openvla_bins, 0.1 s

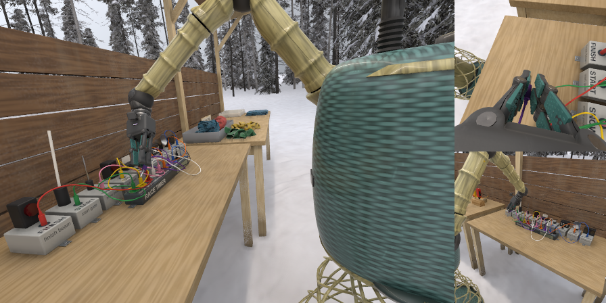R -275 28 716, 14 93 -35, -93 24 28, 12. Base. Camera 368, -9 -96 -26

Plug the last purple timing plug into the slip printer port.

121 115 132 139 124 120 0 128 128 128
